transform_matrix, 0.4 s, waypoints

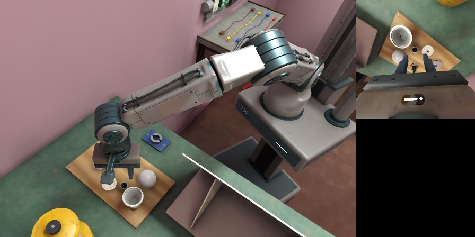R 701 -5 94, -1 0 -100, 88 -47 -1, 40. Camera 791 343 738, -39 -53 -75, -85 51 9
matrix: 0.474 0.881 -0.010 0.701 0.881 -0.474 0.003 -0.005 -0.002 -0.010 -1.000 0.094; gripper: 0.040

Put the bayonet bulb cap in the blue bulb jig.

matrix: 0.473 0.881 -0.009 0.700 0.881 -0.473 0.003 -0.002 -0.001 -0.009 -1.000 0.038
